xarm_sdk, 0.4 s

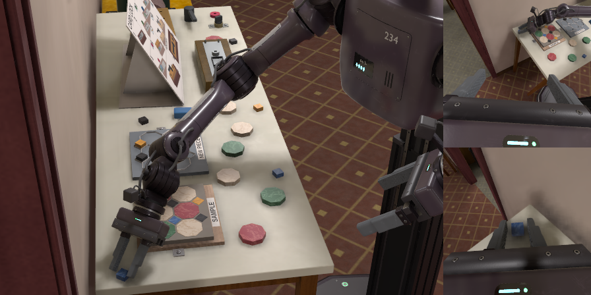R 739 -75 873, 69 38 -62, 48 -88 0, 35. L 496 371 1248, 37 -64 -68, -86 -51 1, 110. Base. Camera 1148 917 1920, -46 -68 -57, -83 55 0
right.set_servo_cartesian([739.0, -74.6, 872.7, -179.7, -51.9, 28.5])
right.set_gripper_position(267)
left.set_servo_cartesian([496.1, 371.0, 1248.5, 178.9, -47.4, -58.2])
left.set_gripper_position(850)
base.move(0.0, 0.0, 0.0)

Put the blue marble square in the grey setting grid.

right.set_servo_cartesian([739.3, -75.5, 872.6, -179.7, -51.9, 28.5])
right.set_gripper_position(0)
left.set_servo_cartesian([496.0, 371.0, 1248.5, 179.0, -47.3, -58.3])
base.move(0.0, -0.1, 0.0)
